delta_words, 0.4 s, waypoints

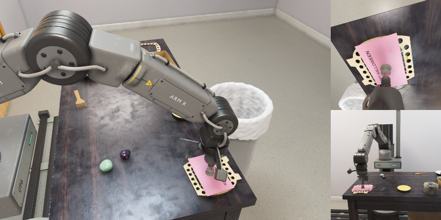R 117 588 456, 0 100 -1, -97 0 -26, 0. Base. Camera 596, 0 63 78, 100 1 0

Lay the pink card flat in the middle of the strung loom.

R down 1 open 40 B500500500
